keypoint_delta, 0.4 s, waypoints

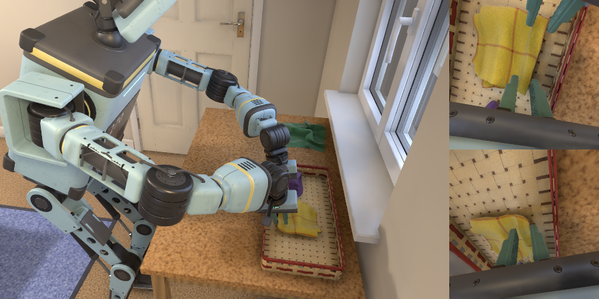R 185 760 734, 25 95 21, -96 21 17, 20. L 201 759 829, 18 95 -27, -97 21 12, 20. Base. Camera 1561, 1 57 82, 100 -2 0

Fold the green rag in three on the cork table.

R499437513466512503453500501 L496437514455500510469512508
